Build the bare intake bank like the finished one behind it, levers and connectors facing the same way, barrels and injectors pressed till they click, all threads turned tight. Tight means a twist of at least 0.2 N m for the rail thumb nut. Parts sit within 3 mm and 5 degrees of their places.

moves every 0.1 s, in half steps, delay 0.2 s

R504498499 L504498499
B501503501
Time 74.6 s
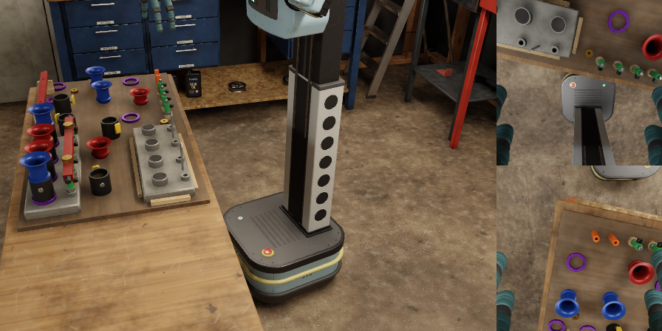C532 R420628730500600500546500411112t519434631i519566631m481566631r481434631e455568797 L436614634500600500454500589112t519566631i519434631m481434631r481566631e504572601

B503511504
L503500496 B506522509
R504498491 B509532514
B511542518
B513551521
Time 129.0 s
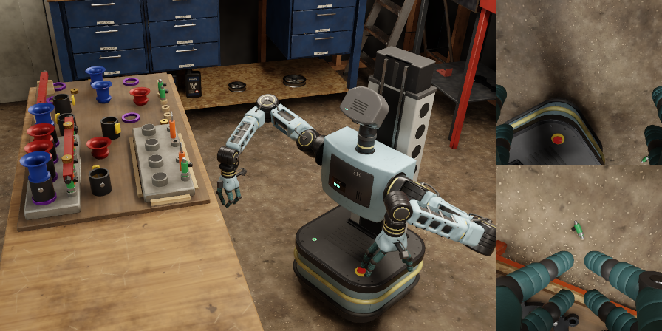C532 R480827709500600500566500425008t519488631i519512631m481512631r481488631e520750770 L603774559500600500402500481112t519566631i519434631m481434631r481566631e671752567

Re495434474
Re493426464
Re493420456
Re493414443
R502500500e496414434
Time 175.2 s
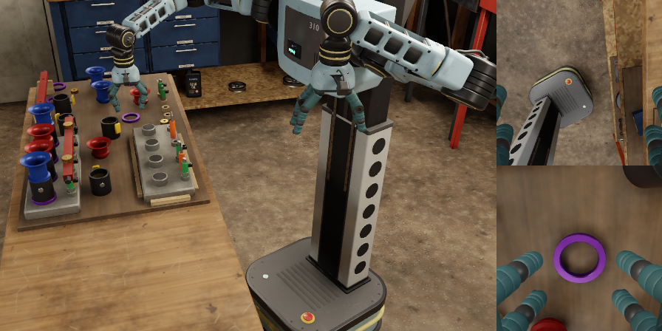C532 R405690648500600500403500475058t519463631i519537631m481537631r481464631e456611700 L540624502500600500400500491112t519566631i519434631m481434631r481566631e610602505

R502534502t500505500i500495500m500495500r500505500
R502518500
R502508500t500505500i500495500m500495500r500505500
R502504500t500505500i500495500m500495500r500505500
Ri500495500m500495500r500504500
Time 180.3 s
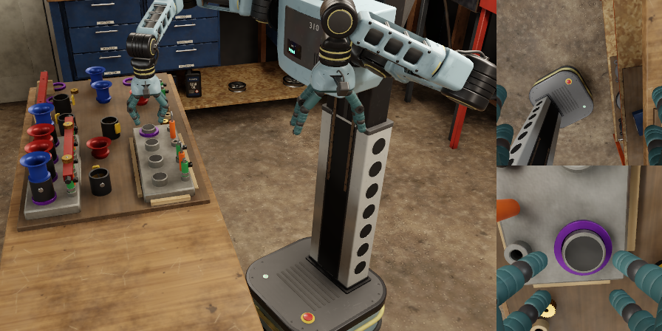C532 R426680624500600500401500489038t518474631i519528631m481528631r481473631e453608695 L541624502500600500400500491112t519566631i519434631m481434631r481566631e610602505

R504488654500560500500t500501500i500497500m500497500r500502500
R504492654502562498500t500506499i500491498m500491498r500508498
R504496654502562498500t500499501i500501501m500501501r500499501
R506498655502562498500t500503500i500495499m500495499r500506499e605534573
R506500655502560498500t500499501i500502501m500502501r500497501e602536560
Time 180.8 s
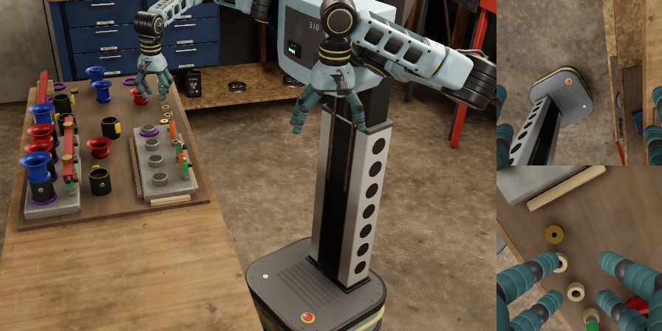C532 R426677656500600499405500532027t518478630i519521630m481521630r481480630e472613718 L540624502500600500400500491112t519566631i519434631m481434631r481566631e610602505

R505502650502558498500e594536546
R506504636502554498500
R504504617502546500500
R502502586502534500500m500501500
R502502558502522500500
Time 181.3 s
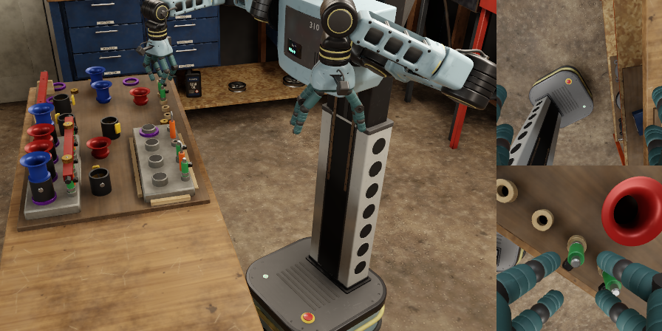C532 R427677686500600499425501567029t518477631i519522631m481522631r481477631e491620728 L540624502500600500400500491112t519566631i519434631m481434631r481566631e610602505

R502500531502512500500
R503500515
hold
hold
hold
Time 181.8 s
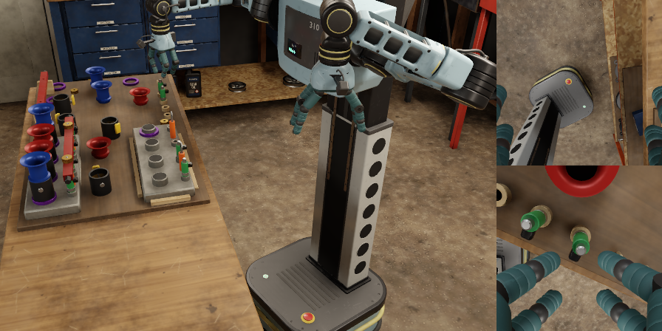C532 R427677693500600500433500574029t518477631i519522631m481523631r481477631e495620729 L540624502500600500400500491112t519566631i519434631m481434631r481566631e609602505

hold
hold
R502500500
R502500498
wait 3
R502514502
R502528502
R502542502e500502500
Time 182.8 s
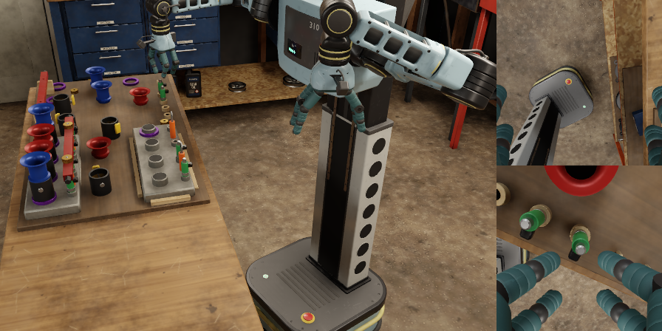C532 R427678693500600500433500574029t518477631i519522631m481523631r481477631e495620729 L540624502500600500400500491112t519566631i519434631m481434631r481566631e609602505

R502546502t500506500i500494500m500494500r500505500e495506497
R502540500t500504499i500495499m500495499r500505499
R502528500t500516494i500476491m500477491r500523491
R502514500t500505500i500495500m500495500r500504500
R502506500t500500501i500501501r500501501
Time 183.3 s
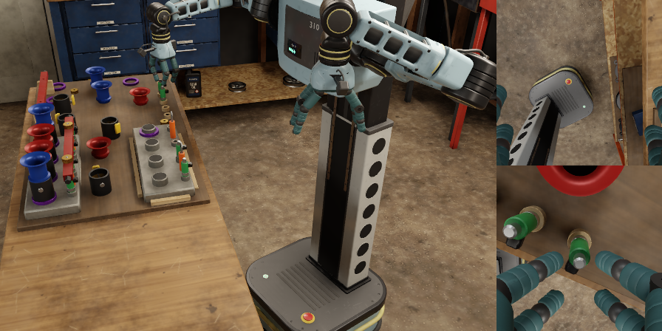C532 R427687693500600500433500574016t518484630i519516630m481516630r481484630e494621729 L540624502500600500400500491112t519566631i519434631m481434631r481566631e610602505

R502504500t500496502i500504502m500503504r500497504
R502506502t500506498i500490496m500494498r500506498
R502502502t500521490i500468483m500471483r500529484
R502498500t500533480i500455465m500458465r500542466
Rt500532479i500456464
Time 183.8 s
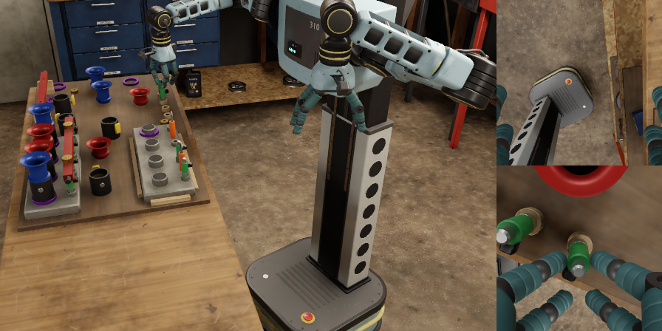C532 R427688693500600500433500574014t518484630i519514630m481509629r481490629e494620729 L540624502500600500400500491112t519566631i519434631m481434631r481566631e610602505

Rt500531481i500457466m500466471r500534471
Rt501529483i500458468m500467473r500533473
R502498500i500459468
Rt501528484i500459469m500468474r500532474
Rt500528484i500459470r500532475
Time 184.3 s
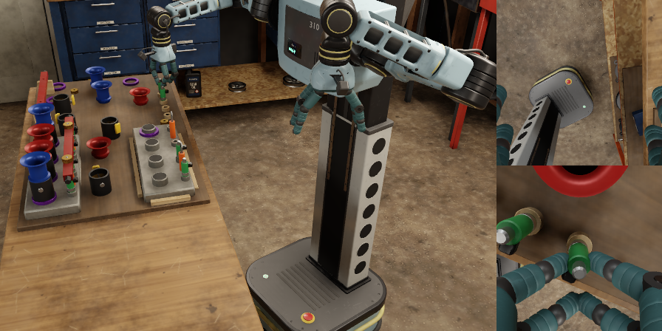C532 R427688693500600500433500574010t519487629i519513630m481504627r481495627e494620729 L540624502500600500400500491112t519566631i519434631m481434631r481566631e610602505

R502490500
R502474500t499527484i500460470m500469475r500531475
R504450499
R506424493e504502501
R510414470e496500499
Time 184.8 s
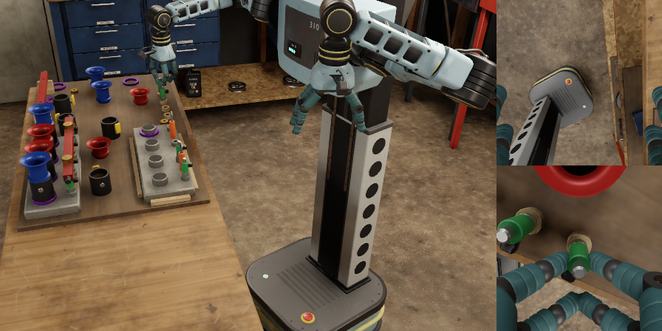C532 R427684693500600500433500574011t518486629i519513630m481504627r481495627e495620729 L540624502500600500400500491112t519566631i519434631m481434631r481566631e610602505

R518416434e477496493
R525432399e458488487
R533452372e441486479
R538472357
R539484351
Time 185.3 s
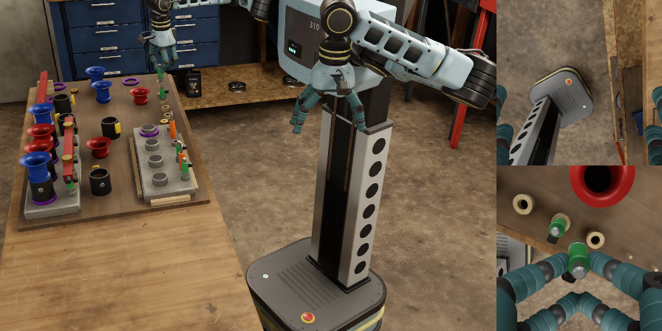C532 R430669682499600500433499574011t518486629i519513630m481504627r481495627e490619727 L540624502500600500400500491112t519566631i519434631m481434631r481566631e610602505

R542494349
R542500347
R542508347
R542512349
R540518359498502500500e408462401
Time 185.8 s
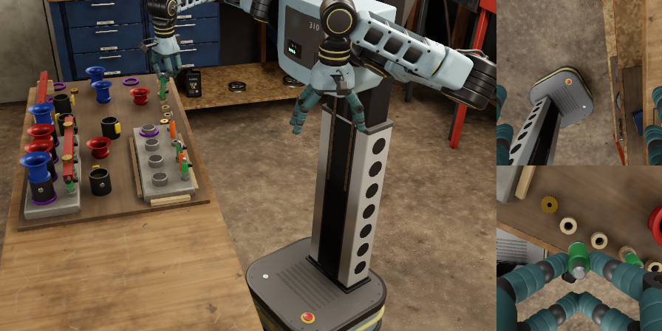C532 R438667647499600501433499574011t518486629i519513630m481504627r481495627e470612716 L540624502500600500400500491112t519566631i519434631m481434631r481566631e610602505

R534518376e422468402
R528520404e444474419
R520518433
R512514462
R506508483
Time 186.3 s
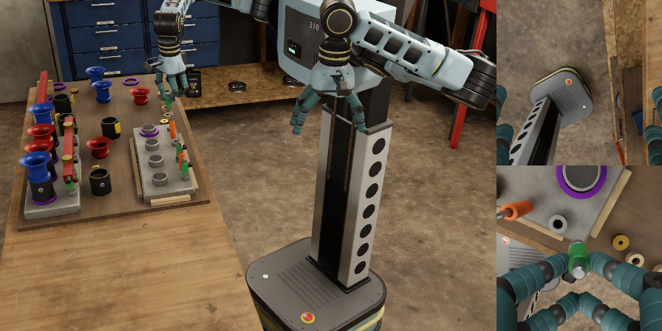C532 R445671623500600501433499574011t518486629i519513630m481504627r481495627e455606698 L540624502500600500400500491112t519566631i519434631m481434631r481566631e610602505

hold
R502500500498500500500
hold
hold
R500510502502492502500
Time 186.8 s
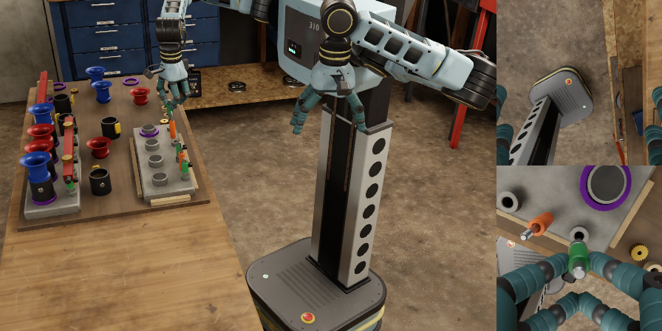C532 R445672621500600500433500574011t518486629i519513630m481504627r481495627e454606696 L540624502500600500400500491112t519566631i519434631m481434631r481566631e610602505

R498520502503484505500
R498530502
R500532500502492502500
R500528502
R502524502t501527485i500459469
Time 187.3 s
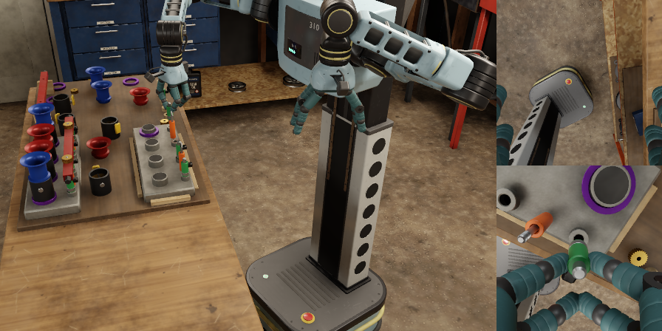C532 R445675620498600502428497570011t518486629i519513630m481504627r481495627e453607694 L540624502500600500400500491112t519566631i519434631m481434631r481566631e610602505

R502520502
R502516502
R502516500
R502516500
R502516500
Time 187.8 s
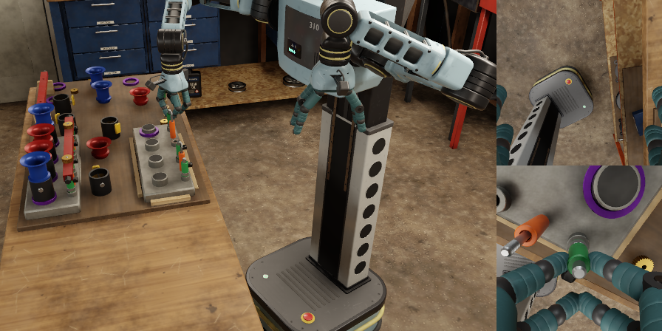C532 R445681621498600502428497569011t519486629i519513630m481504627r481495627e452608694 L540624502500600500400500491112t519566631i519434631m481434631r481566631e610602505

R502518500
R500522502
R500526500t500528484i500460470
hold
Rt500528483i500459469m500468473r500532473
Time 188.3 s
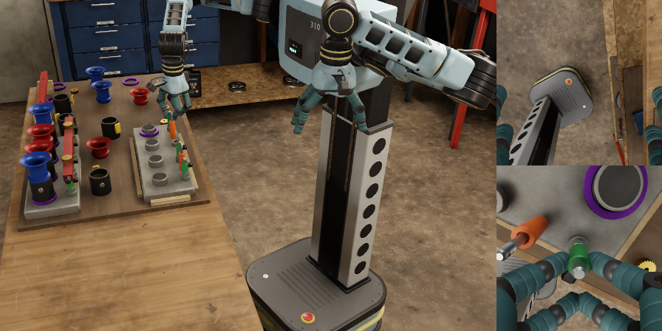C532 R445682621496600501428497570010t519487629i519513630m481504627r481495627e452608694 L541624502499600500400499491112t519566631i519434631m481434631r481566631e609602505

R500516502t500529483i500457467m500466471r500534472
R500508502t500529482i500456465m500465469r500535470
R500500502
R500496502
R500496500
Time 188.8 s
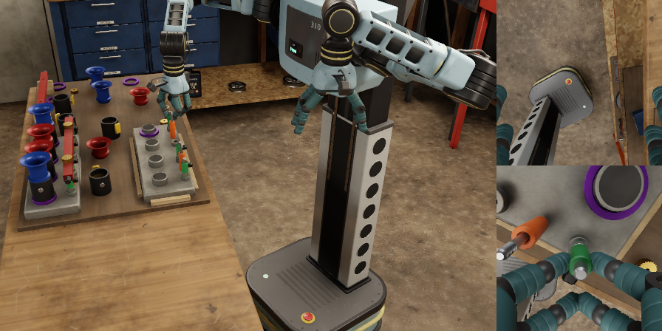C532 R445682620496600501428497570010t519488628i519514629m481504627r481495627e452608694 L541624502500600500400500491112t519566631i519434631m481434631r481566631e610602505

R500496500
hold
hold
R500498500t500524487i500464476m500472478r500528478
R500500500t500508496i500486494m500489494r500511494
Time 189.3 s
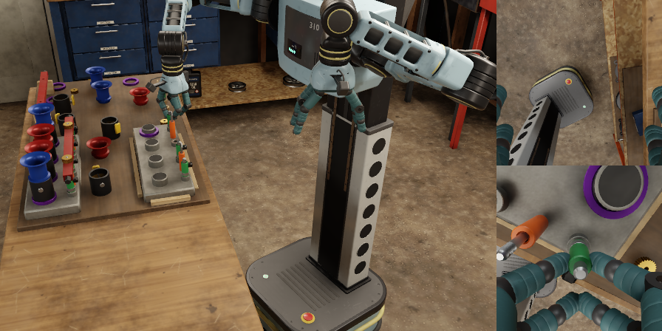C532 R445681621498600502428497569013t519486629i519515630m481505627r481494627e452608694 L541624502500600500400500491112t519566631i519434631m481434631r481566631e610602505

Rt500499500i500501500m500501500r500499500
R500498500t500497500i500503500m500503500r500497500
Rt500496500i500505500m500504500r500496500
R500494500m500503500r500497500
R502480502498500498500i500502500
R502464502497500495500t500498501m500509502r500492502
R503450505t500497502i500502501m500510503r500490503
R500444510498504498500t500496502i500503501m500511503r500489503
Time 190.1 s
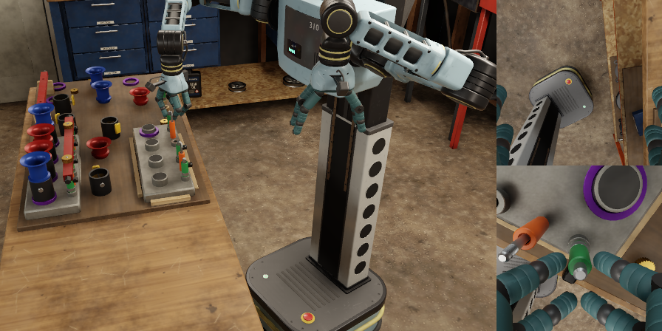C532 R445678620499600501428498569021t519482629i519519630m481510628r481489628e453608695 L540624502500600500400500491112t519566631i519434631m481434631r481566631e610602505

R495456532498516500500i500503501m500508502r500492502
R487476563500532500500t500498500m500506501
R479496600500550500500
R471508627500564500500t500499500r500498500
R470516643500574500500i500501500
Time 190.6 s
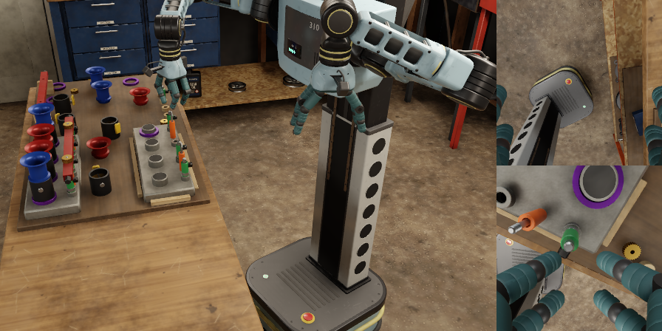C532 R443671626500600500436500577028t519478631i519522631m481521631r481478631e458608704 L540624502500600500400500491112t519566631i519434631m481434631r481566631e610602505

R469518647500578500500
R469520647502578500500e599534574
R470522645502576498500e596536561
R472522631502568498500
R477520612502558500500
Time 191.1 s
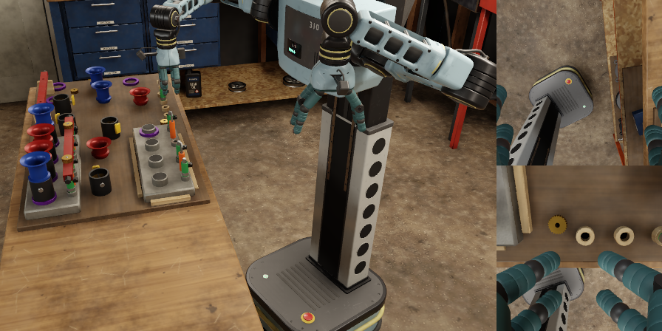C532 R436674659500600499490501599029t519477631i519523631m481523631r481477631e479615723 L540624502500600500400500491112t519566631i519434631m481434631r481566631e610602505

R483514582502542500500
R488510555502528500500
R496504530502516500500
hold
hold
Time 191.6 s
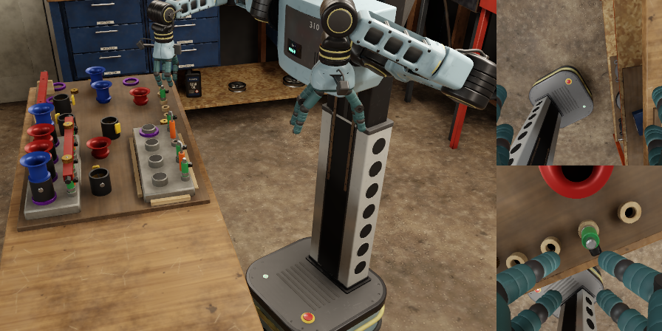C532 R432678675500600499520501598029t519477631i519523631m481523631r481477631e489618727 L540624502500600500400500491112t519566631i519434631m481434631r481566631e610602505

hold
R502514502
R500528502
R500542500500502500500
R500548500t500505500i500495500m500495500r500505500
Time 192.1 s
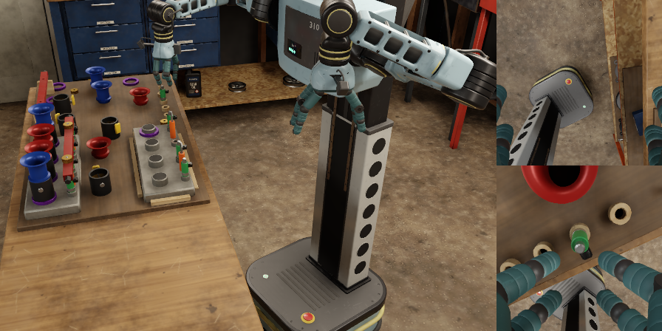C532 R432679676500600500521500598029t519477631i519523631m481523631r481477631e489618727 L540624502500600500400500491112t519566631i519434631m481434631r481566631e610602505

R502540500t500504499i500496499m500495499r500505499
R502528500t500515494i500477491m500477491r500523491
R502514500t500504500i500496500m500496500r500504500
R502506500i500499502m500499502r500501502
R502504500t500495502i500506502m500503504r500496504
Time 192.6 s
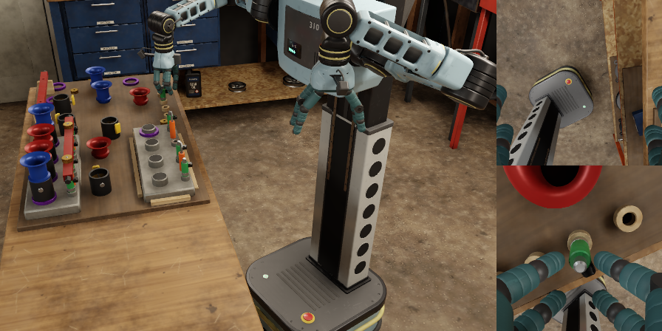C532 R432687676500600500522500598013t519485629i519514629m481511628r481488628e487617727 L540624502500600500400500491112t519566631i519434631m481434631r481566631e610602505

Rt500499501i500501501r500500502
Rt500516494i500477489m500478489r500522489
Rt500530484i500458473m500462472r500539472
Rt500534477i500453461m500457460r500543461
Rt500530481i500457466m500465470r500535470
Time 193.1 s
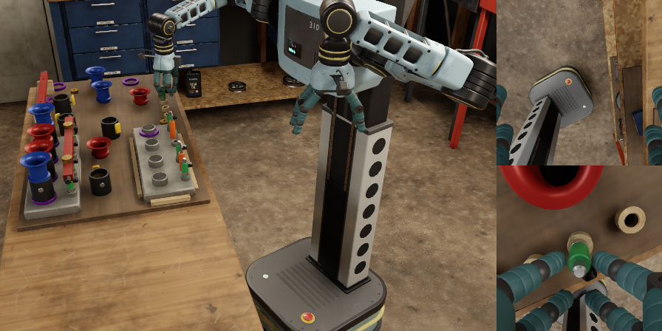C532 R432688676500600500522500598012t519486630i519514630m481506628r481494628e487617727 L540624502500600500400500491112t519566631i519434631m481434631r481566631e610602505

Rt500528483i500458468m500466472r500534472
Ri500458469m500467473r500533473
Rt500527484i500459470m500468474r500532474
hold
R502490500e504508501
R502474500t500526485i500460471m500469475r500531475
R502452498
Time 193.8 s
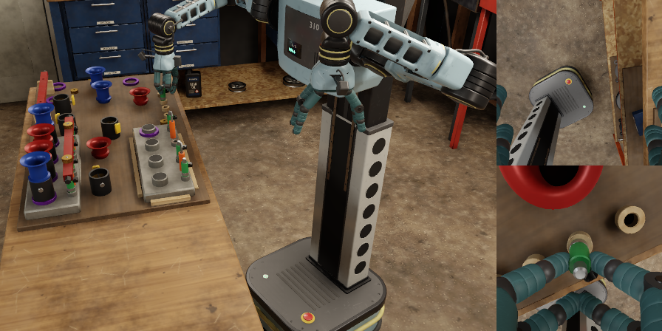C532 R432687676500600500522500598011t519487629i519514630m481504627r481495627e487618727 L540624502500600500400500491112t519566631i519434631m481434631r481566631e610602505

R503426495
R509410475r500531476
R516402444
R525408411
R530420388
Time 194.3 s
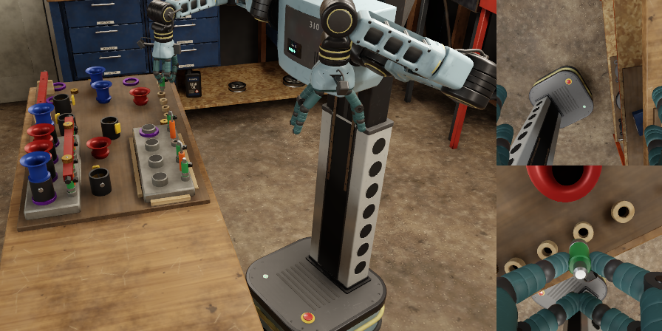C532 R433673672500600500522500598011t519487629i519514630m481504627r481495627e487618726 L540624502500600500400500491112t519566631i519434631m481434631r481566631e610602505

R535432372
R537444365500498500500
R538454359
R540462357
R541472355e408448393
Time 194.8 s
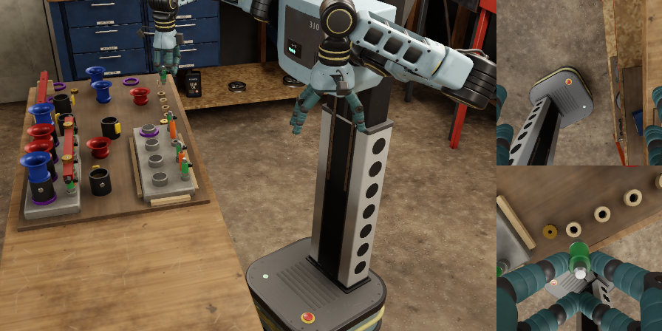C532 R440658643499600501521500598011t519487629i519514630m481504627r481495627e470611716 L540624502500600500400500491112t519566631i519434631m481434631r481566631e610602505

R541480353e416446382
R539490353e426450374
R541500353e438458368
R540518359e449474363
R536540367e462484369
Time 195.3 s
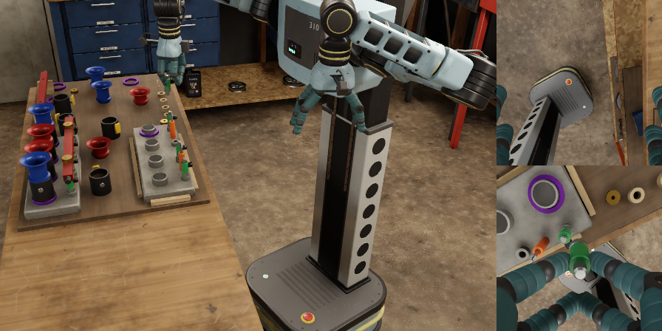C532 R447655613499600501521499598011t519487629i519514630m481504627r481495627e452600692 L540624502500600500400500491112t519566631i519434631m481434631r481566631e610602505

R530562394
R521578429
R512576462
R507562485
R503540496
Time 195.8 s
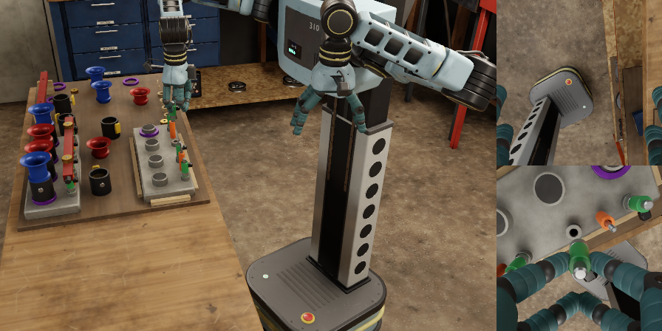C532 R452667595500600501521499598011t519487629i519514630m481504627r481495627e446601670 L541624502500600500400500491112t519566631i519434631m481434631r481566631e610602505

R502520502
hold
hold
hold
Rt500525486i500460470
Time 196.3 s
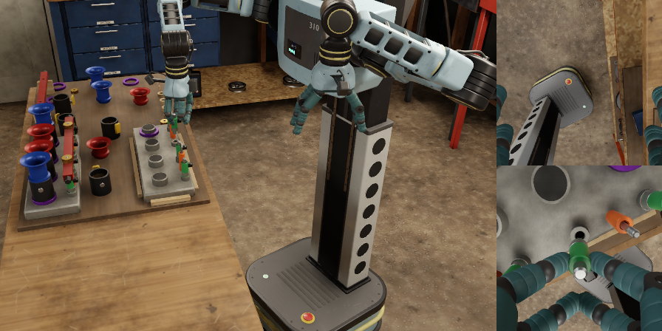C532 R452672594500600500521500598011t519487629i519514630m481504627r481495627e446603670 L541624502500600500400500491112t519566631i519434631m481434631r481566631e610602505

hold
hold
R499498504
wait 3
R500510502503510496500
R498520500504518493500
R498528500504518493500
R500530500
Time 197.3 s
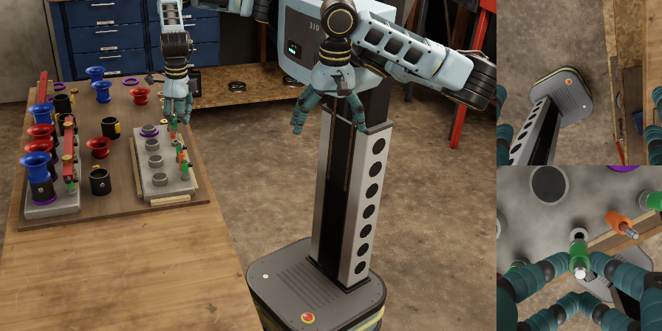C532 R452673595501600501525499597011t519487629i519514630m481504627r481495627e446603669 L541624502500600500400500491112t519566631i519434631m481434631r481566631e610602505

R500528502
R502524502
R502520502
R502516502
R500516502
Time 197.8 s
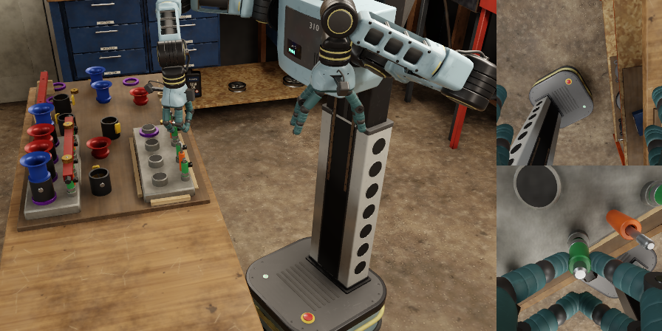C532 R452680594503600502530497595011t519487629i519514630m481504627r481495627e446606668 L541624502500600500400500491112t519566631i519434631m481434631r481566631e610602505

R500516502
R502516502
R502520502
R500524502500500500500
R500526502t500527484i500460471m500468474r500532475
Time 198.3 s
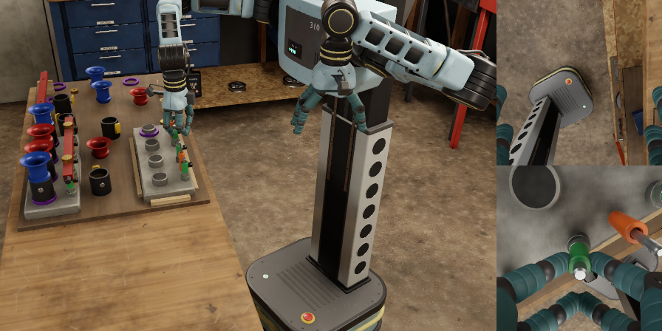C532 R452681594502600502530498595010t519487629i519514629m481504627r481495627e445607667 L541624502499600500400499491112t519566631i519434631m481434631r481566631e610602505

R500524502
Rt500528483i500458468m500467472r500533472
R499516504t500528483i500457467m500466471r500534471
R499508504i500456466m500465470r500535470
R499502504t500529482i500456465m500465469r500535469
R501496504
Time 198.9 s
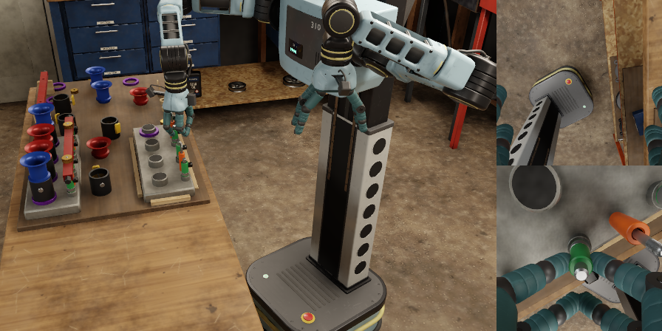C532 R452681594501600502530497595010t519488628i519514629m481504627r481495627e445607667 L541624502500600500400500491112t519566631i519434631m481434631r481566631e610602505

R501496504
hold
R502496502
Rt500529482i500456466m500465470r500535470
hold
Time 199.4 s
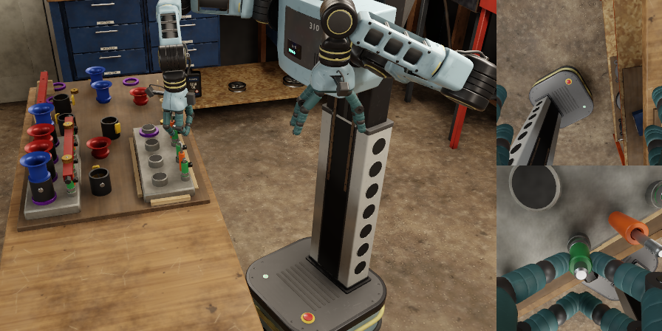C532 R452681594503600502530497595010t519488629i519514629m481504627r481495627e446607667 L540624502500600500400500491112t519566631i519434631m481434631r481566631e610602505

hold
R502500502t500516493i500475487m500480488r500520488
R502502502t500501500i500500499m500500499r500499500
Rt500498500i500502500m500502500r500498500
R502500502t500496500i500504500m500504500r500496500
Rt500496500i500504500m500504500r500496500
R500496502t500497500r500497500
R500482502497500504500i500501500m500507501r500493501
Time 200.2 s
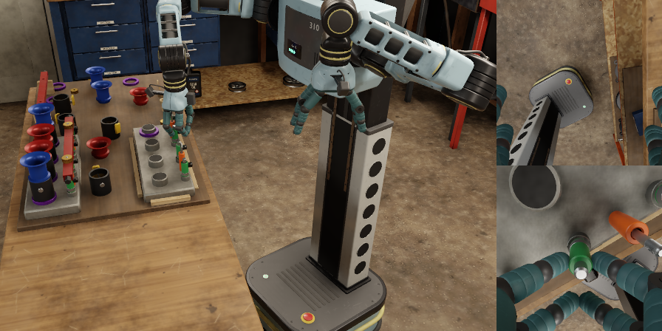C532 R452681594503600502530497595017t519484629i519518630m481508628r481492628e446607667 L541624502500600500400500491112t519566631i519434631m481434631r481566631e610602505

R501464504496500507500t500498501i500501501m500509502r500491502
R501438504t500497502i500501501m500510503r500491503
R501418506i500502501r500493502e505462513
R495416515t500498501m500505502r500495502
R487428532t500494500i500506500m500508501r500492501
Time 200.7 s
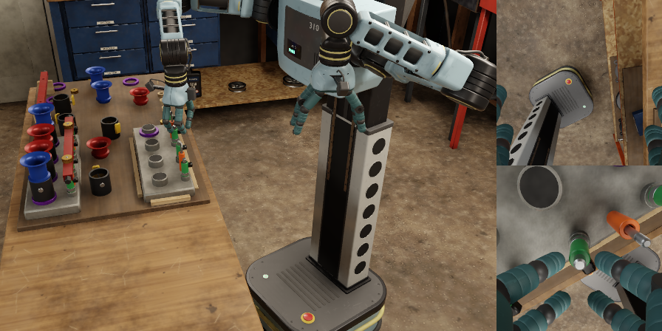C532 R452674594500600500530500595024t519480631i519520631m481518630r481482630e446603670 L540624502500600500400500491112t519566631i519434631m481434631r481566631e610602505

R470450565t500484500i500516500m500517500r500483500
R455470597m500516500r500484500
R444488623
R439500634500500500500
R436510638
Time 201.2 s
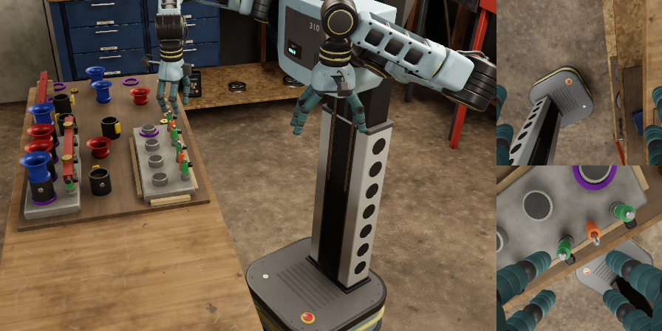C532 R445662608500600500530500595054t519464631i519535631m481535631r481465631e449601685 L541624502500600500400500491112t519566631i519434631m481434631r481566631e610602505

R437516636
R437520636
R437524636
R439526636
R437528636
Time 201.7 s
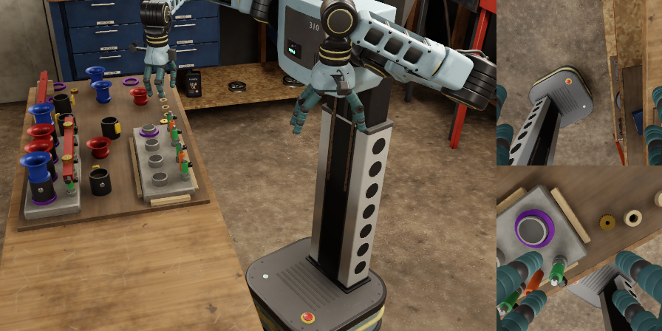C532 R432664633500600499530501595057t519463631i519537631m481537631r481463631e461608707 L540624502500600500400500491112t519566631i519434631m481434631r481566631e610602505

R437528636
R437530636
R437530636
R439532636
R437532636
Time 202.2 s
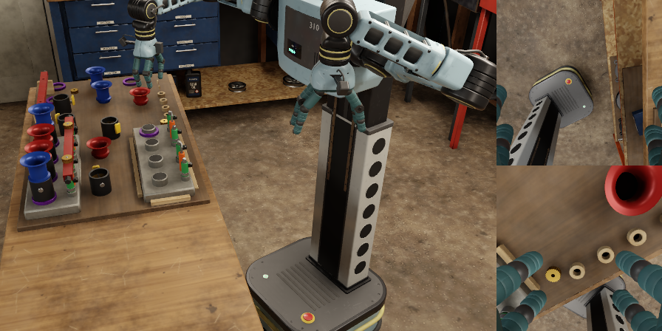C532 R419670661500600499530501595057t519463631i519537631m481537631r481463631e472613718 L540624502500600500400500491112t519566631i519434631m481434631r481566631e610602505

R437534636e512510509 Le498500498
R437534636
R437534634
R440536632
R442534629
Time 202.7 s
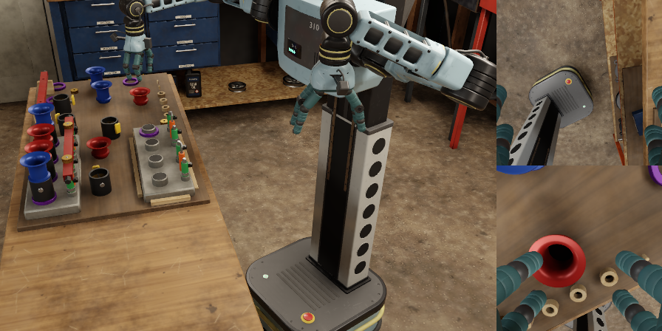C532 R404678692501600499530501595057t519463631i519537631m481537631r481463631e475614720 L540624502500600500400500491112t519566631i519434631m481434631r481566631e610602505

R447530616
R455526597
R467518571
R478512548
R488506526
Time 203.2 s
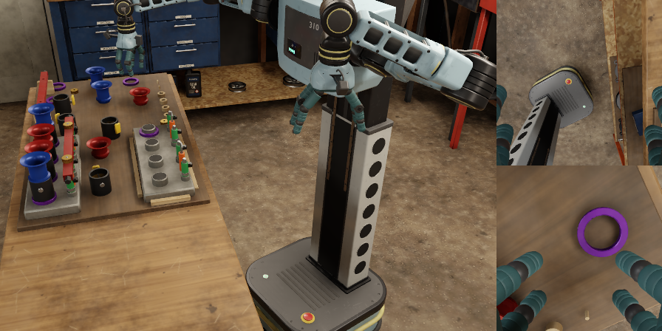C532 R394684713501600499530501595057t519463631i519537631m481537631r481463631e468613715 L540624502500600500400500491112t519566631i519434631m481434631r481566631e610602505

hold
hold
R502498502
hold
hold
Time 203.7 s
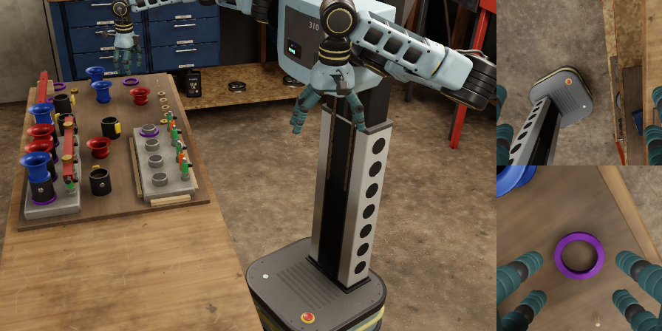C532 R392685718500600500530500595057t519463631i519537631m481537631r481463631e467613713 L540624502500600500400500491112t519566631i519434631m481434631r481566631e610602505

R502516500
R502534498
R502552498
R500558498
R502548500
R502534500t500505500i500495500m500495500r500505500
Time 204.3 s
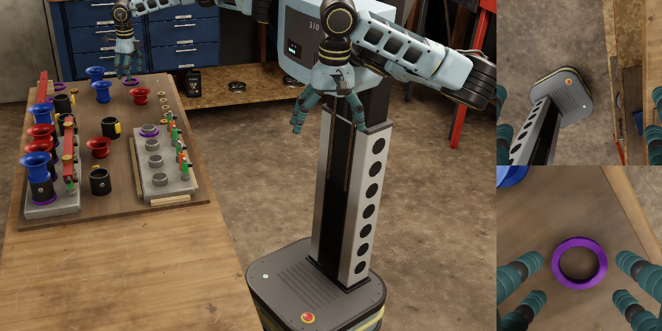C532 R392693718500600500530500595057t519463631i519537631m481537631r481463631e465614711 L540624502500600500400500491112t519566631i519434631m481434631r481566631e610602505

R502518500
R502508500t500505500i500495500m500495500r500505500
R502504500t500505500i500495500m500495500r500505500
Rt500505500i500495500r500505500
hold
